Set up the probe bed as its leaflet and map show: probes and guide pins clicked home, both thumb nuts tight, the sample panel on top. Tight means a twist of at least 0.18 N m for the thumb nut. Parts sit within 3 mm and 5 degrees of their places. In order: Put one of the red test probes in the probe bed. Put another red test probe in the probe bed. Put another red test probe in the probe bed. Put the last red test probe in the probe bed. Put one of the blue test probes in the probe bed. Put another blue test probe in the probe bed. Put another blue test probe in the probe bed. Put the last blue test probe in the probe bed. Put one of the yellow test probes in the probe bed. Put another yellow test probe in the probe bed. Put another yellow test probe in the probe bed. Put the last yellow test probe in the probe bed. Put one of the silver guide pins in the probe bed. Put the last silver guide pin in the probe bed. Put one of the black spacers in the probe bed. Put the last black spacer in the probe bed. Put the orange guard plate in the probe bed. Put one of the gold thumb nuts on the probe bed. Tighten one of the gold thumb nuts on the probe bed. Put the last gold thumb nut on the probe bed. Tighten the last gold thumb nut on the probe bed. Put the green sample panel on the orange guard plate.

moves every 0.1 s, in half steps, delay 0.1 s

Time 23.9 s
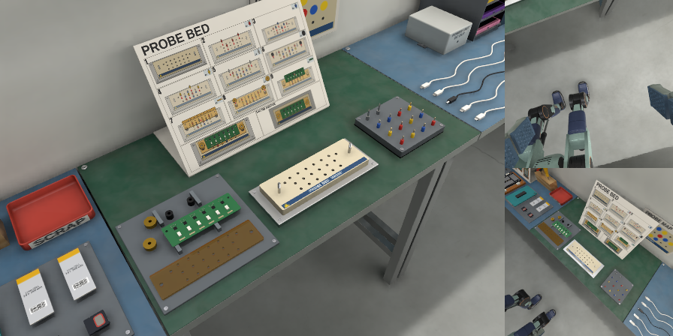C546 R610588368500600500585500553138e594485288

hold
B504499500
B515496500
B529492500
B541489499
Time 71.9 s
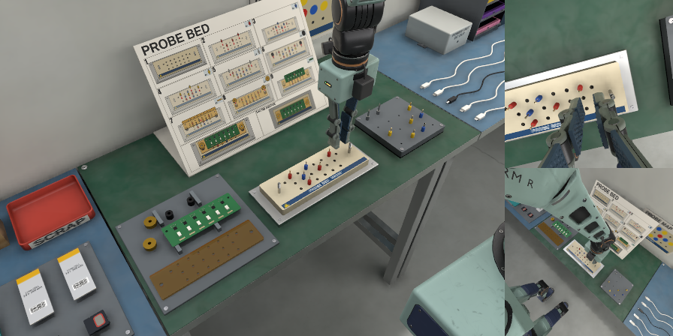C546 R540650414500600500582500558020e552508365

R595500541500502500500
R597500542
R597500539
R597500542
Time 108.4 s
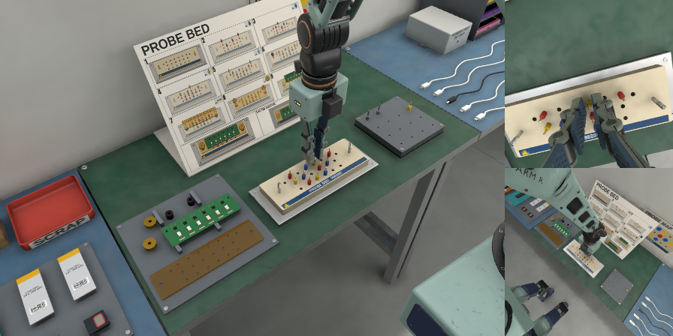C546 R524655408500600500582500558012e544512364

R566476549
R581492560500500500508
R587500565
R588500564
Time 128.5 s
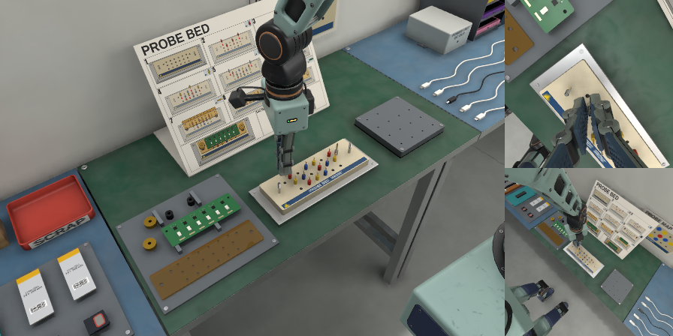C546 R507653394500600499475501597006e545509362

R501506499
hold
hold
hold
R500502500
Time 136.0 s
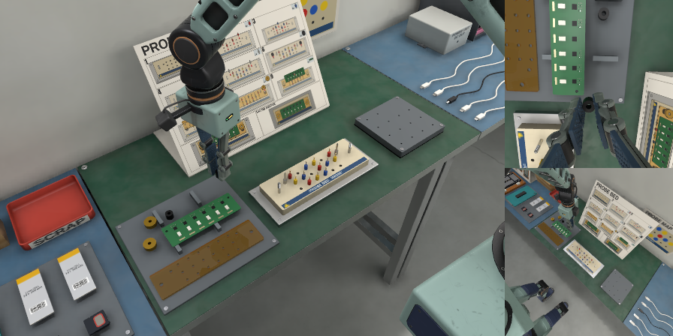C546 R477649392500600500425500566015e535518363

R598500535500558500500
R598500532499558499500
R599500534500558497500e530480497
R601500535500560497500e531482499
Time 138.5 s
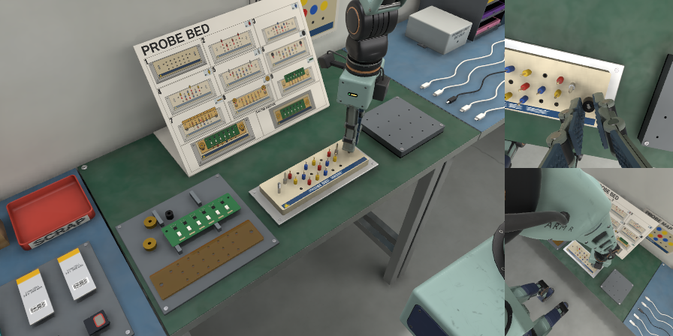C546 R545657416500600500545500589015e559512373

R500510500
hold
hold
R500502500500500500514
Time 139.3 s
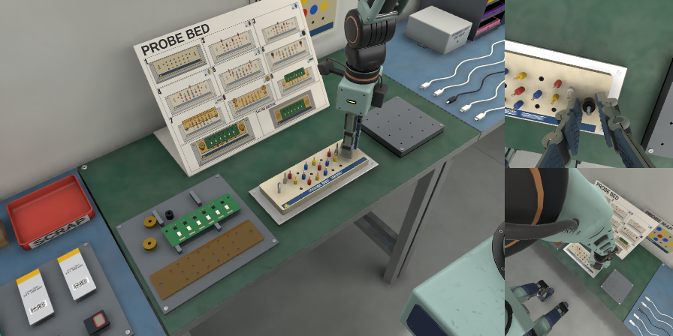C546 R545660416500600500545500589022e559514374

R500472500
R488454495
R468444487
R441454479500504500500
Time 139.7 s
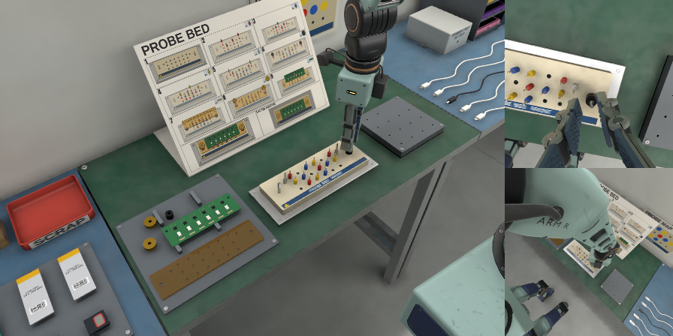C546 R543653415500600500545500589022e559510371

R415478468500512500500
R399494462499522499500
R395500461499532499500
R398500461500540500500
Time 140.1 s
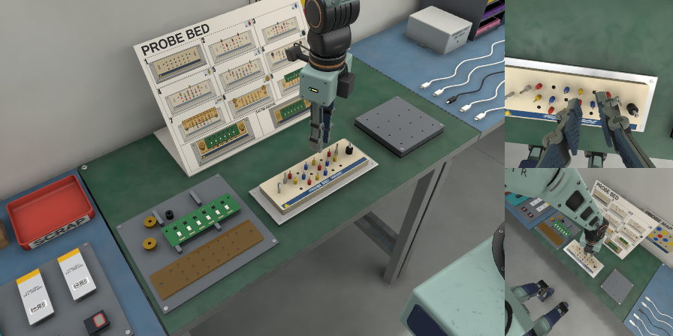C546 R524648408500600500556500583022e550507363

R395500461501544501500
R398500461500544500500
R399500462500544500500
R398500461501544501500
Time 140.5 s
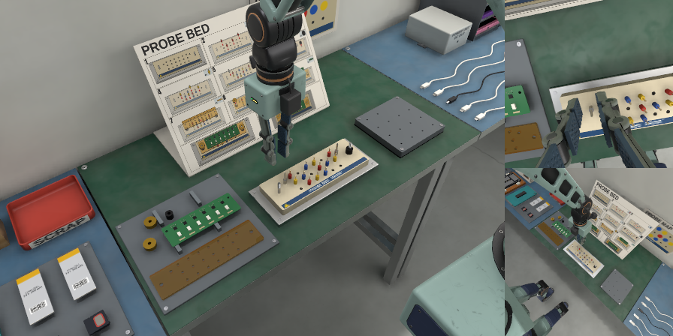C546 R501648399501600500580500560022e536510355

R396500459501546501500
R399502462501546501500
R396500462500546503500
R398500461500544503500e446538456
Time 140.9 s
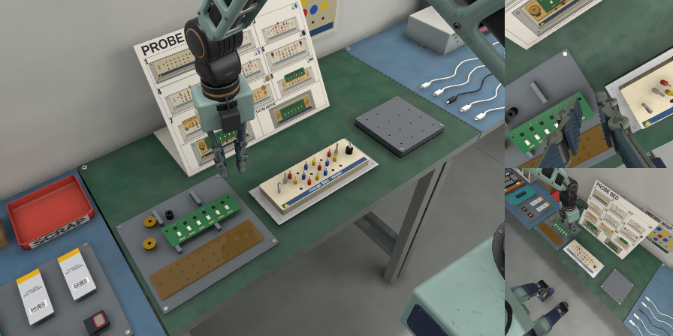C546 R478648390501600500596499529022e523516345

R398500461500544500500
R401510461500544500500
R412526469501540501500
R437538477501532501500
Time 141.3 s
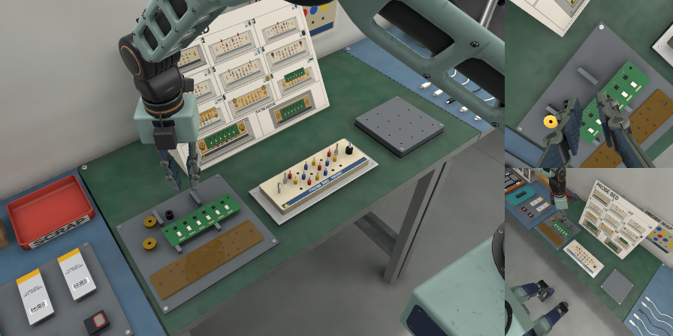C546 R457649382501600500600499496022e511525336

R465546487500520503500
R487538496500512503500
hold
R500502500
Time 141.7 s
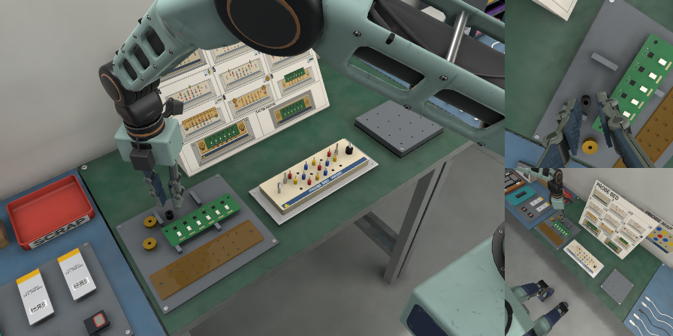C546 R450658379501600500598499482022e505535334

hold
hold
R499512501500514500500
R499522501500528500500
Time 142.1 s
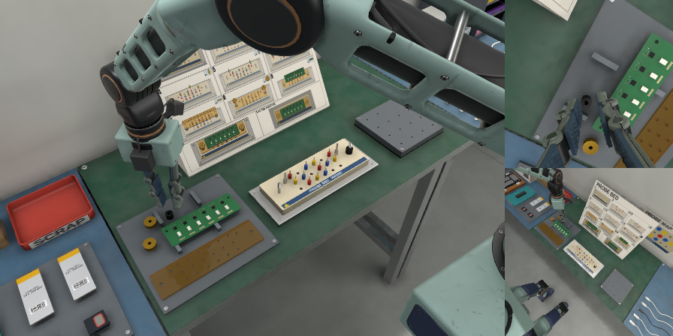C546 R450658379500600500598500481022e505535334

R496526502500532500500
R496524502501532501500
R497524500500520500500
R500522500
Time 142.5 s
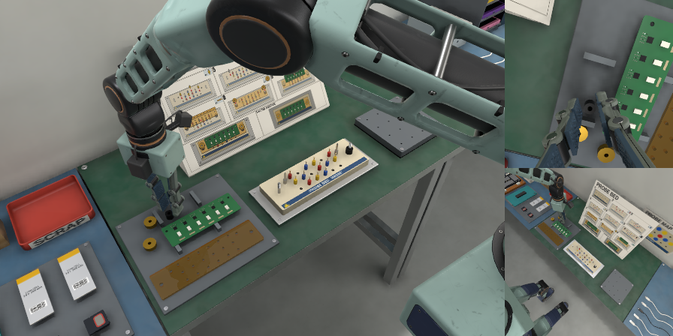C546 R449663379500600500591500459022e503540334

R501516501
R500506500
hold
hold
R499500501500500500478
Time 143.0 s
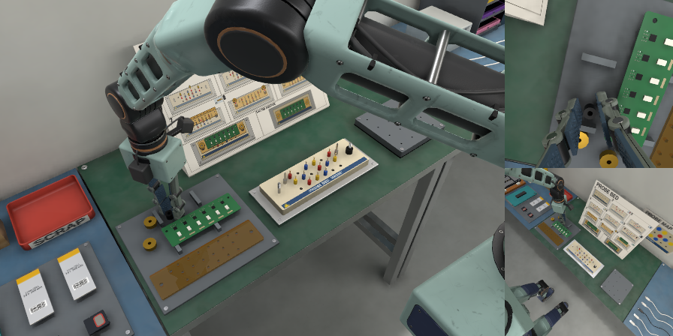C546 R449666379500600500591500458022e502542334

hold
R500500500
hold
hold
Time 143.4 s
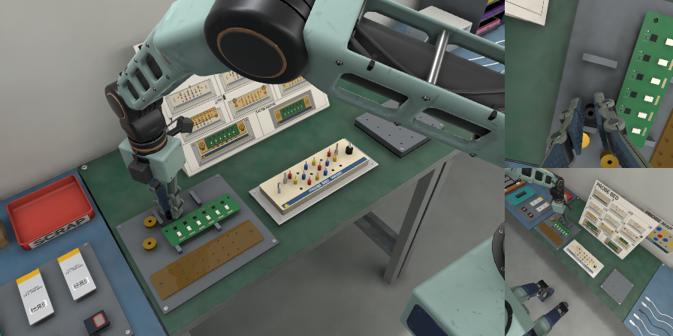C546 R449666380500600500591500458015e502542334

hold
R500490500
R500474500
R503450500
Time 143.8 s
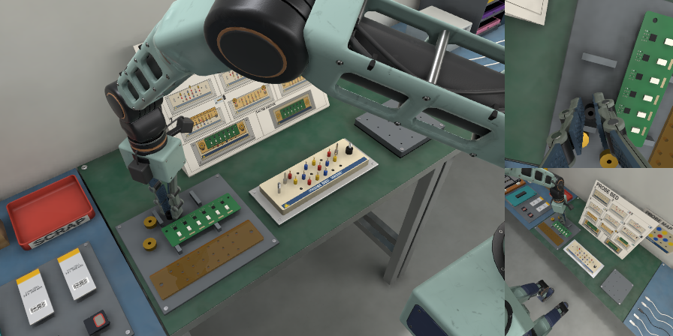C546 R449665379500600500591500458014e502542334

R507426501500498500500
R533428506500490500500
R571452514500480500500
R601478519499474499500
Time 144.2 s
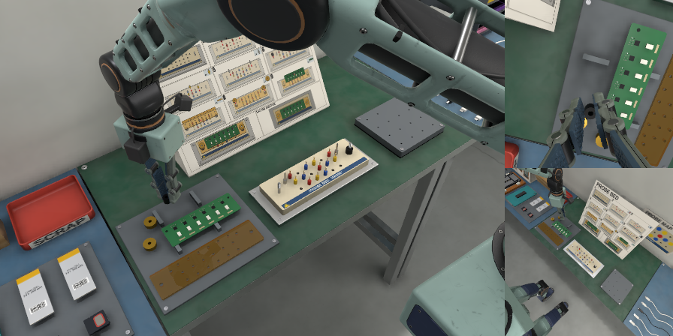C546 R452652380499600500592501461014e506531332

R610492519499470499500
R608500518500468497500
R613502519500466497500
R611500520499466499500
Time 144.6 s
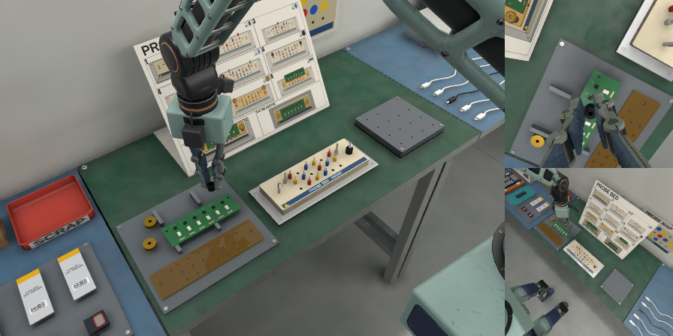C546 R475649384499600501598501482014e517517337

R609500521499468499500
R596502517499472499500
R574508514500480497500
R547510508500488497500
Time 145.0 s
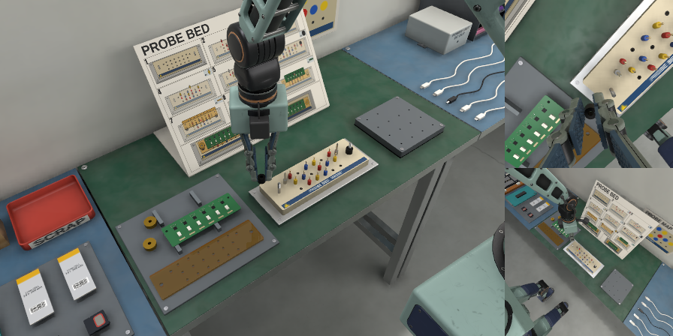C546 R498649389499600500600501506014e529509345

R519508503
R501504501
hold
R500500500
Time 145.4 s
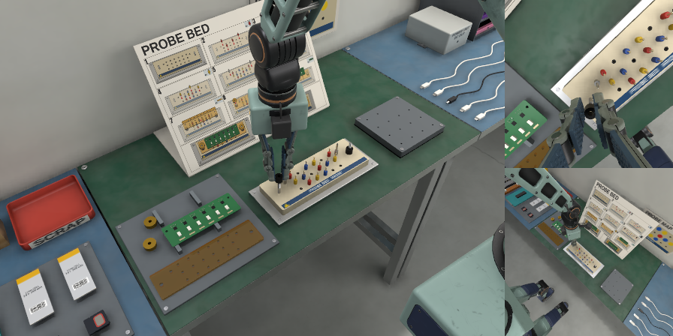C546 R504651390500600500599500512014e531509347

hold
hold
R501504499
R501508499
R501510499
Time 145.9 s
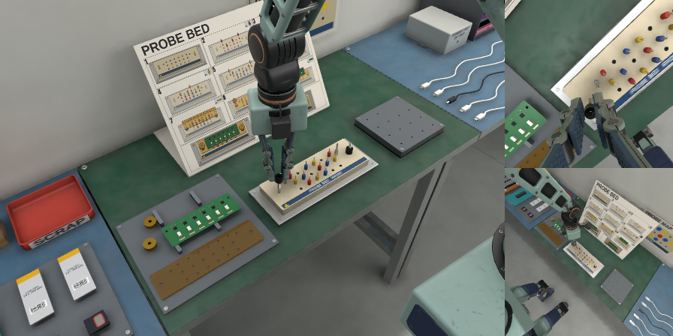C546 R504651390500600500599500511014e531509347

R500514500
R500526500
R500534500
R500532500
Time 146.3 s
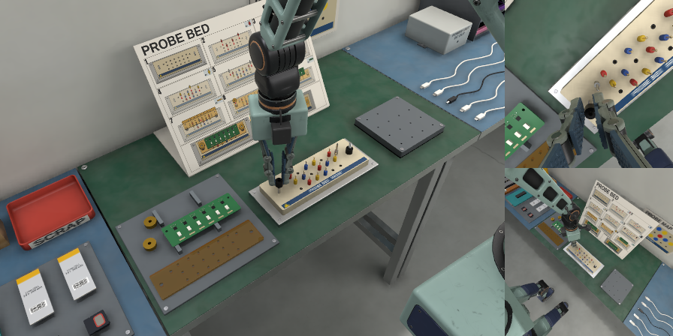C546 R504655390500600500599500511014e530511349

R500522500
R500510500
hold
R500500500
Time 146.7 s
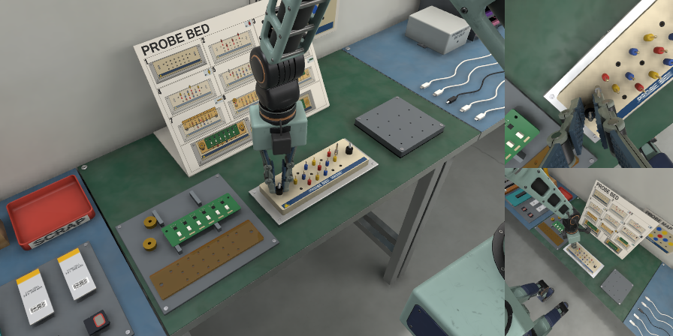C546 R504660390500600500599500511014e528514351

hold
R500500500500500500514
R500500500500500500507
hold
hold
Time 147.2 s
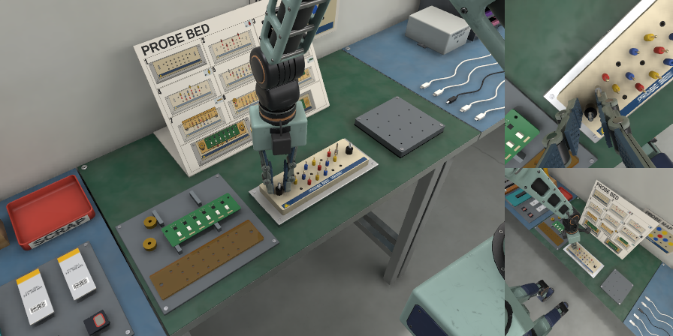C546 R504660390500600500599500511021e528514351

R500498500
R500480500e502488486
R499462499500498500500
R488452486500496500500
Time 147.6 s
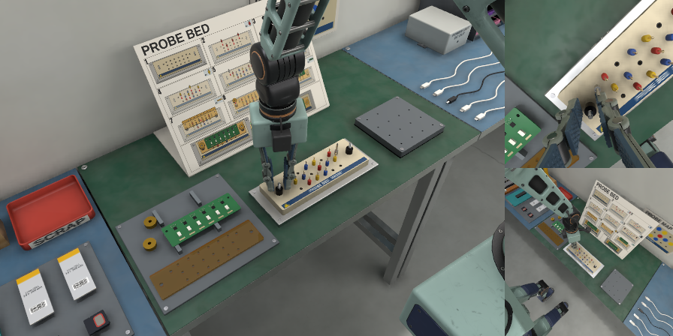C546 R504657390500600500599500512021e528513350

R476452476500490500540
R458464457500464500540
R445482442500436500540
R439496433499414499536
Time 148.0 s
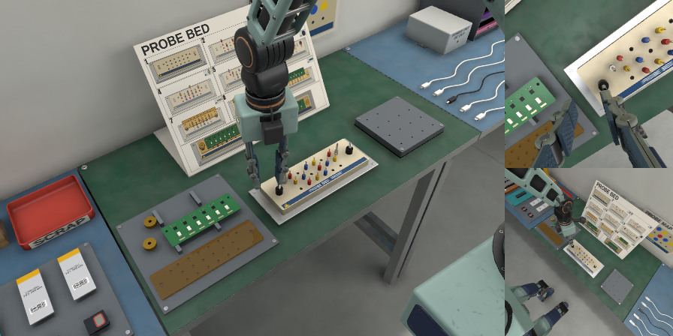C546 R498648382500600500595500532040e530507343

R438500435499402499500
R438502435500398500500
R438502435500398500500
R435502432499396501500
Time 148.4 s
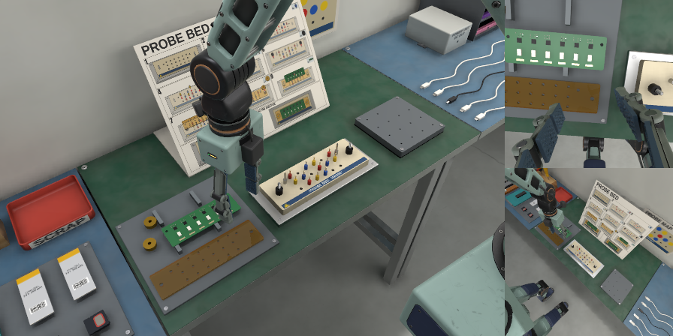C546 R484648367500600500548500588070e528507339

R438508438499398501500
R452526448499398499500
R464542462499402499500
R478546480499424501500
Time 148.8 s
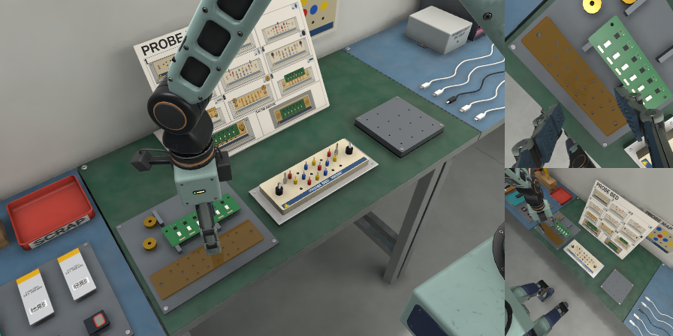C546 R472652355501600500471500596070e524511340

R493536493499454501500
R500522497499476501500
hold
hold
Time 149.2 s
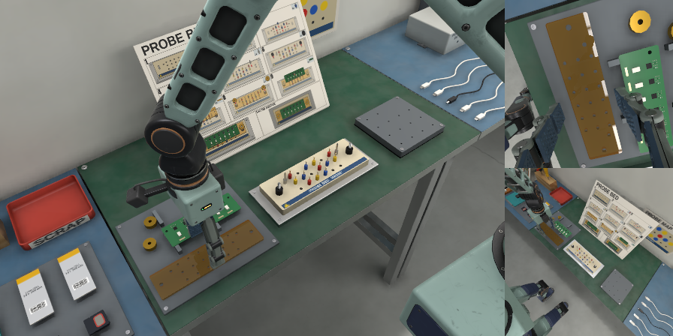C546 R470659353500600500443500582070e521517344

hold
hold
R501518501
R500534500500502500500
R499536499
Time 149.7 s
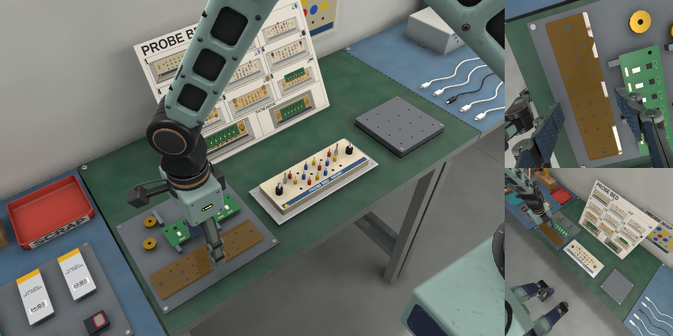C546 R470660353500600500443500582070e520518344

R499528499
R500516500
hold
hold
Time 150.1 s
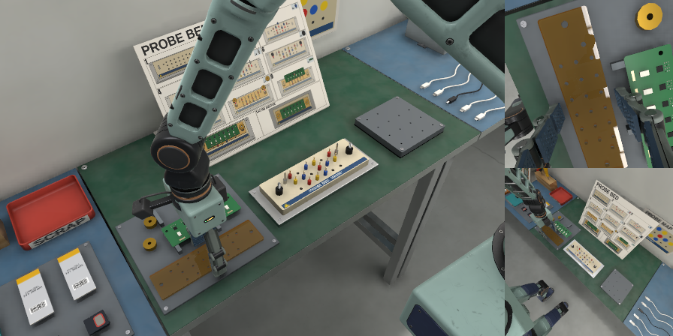C546 R470666353500600499444501583070e517522345

R500500500500500500460
R500500500500500500460
R500500500500500500460
R500500500500500500460
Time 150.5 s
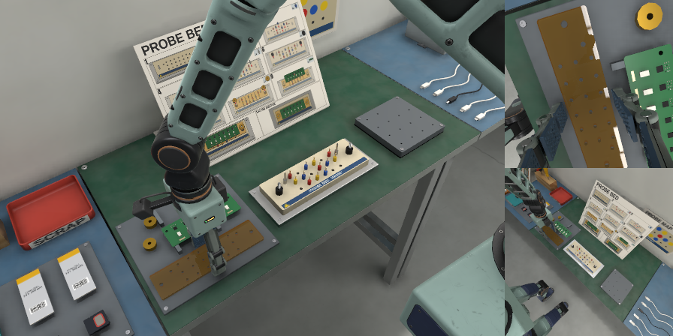C546 R470666353500600500444500583057e517522345

R500500500500500500490
R500500500500500500490
R500498500500500500490
R500488500
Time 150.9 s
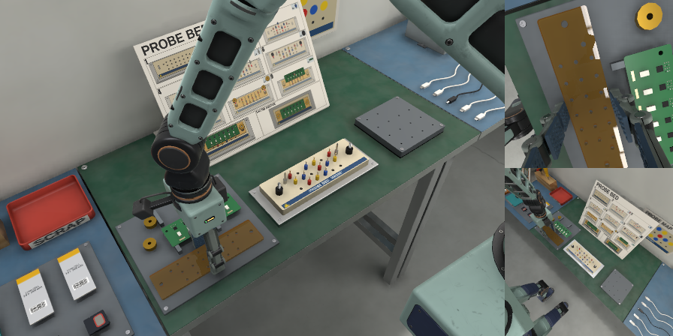C546 R470666353500600500444500583055e517522345

R500472500
R501448499
R507428504e535452486
R532436527
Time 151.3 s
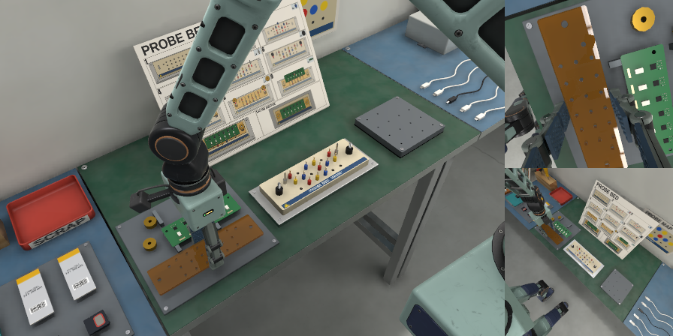C546 R470660353500600500444500583055e520518344

R556456548
R571478565
R574494567
R580500570
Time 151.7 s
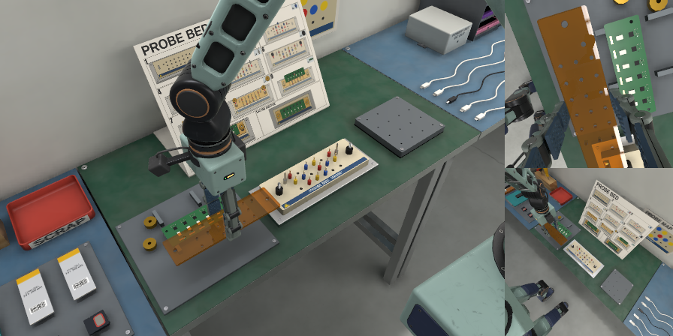C546 R481649362499600500444500583055e531509347

R581500568
R578500569501498499500
R578500569
R580500567
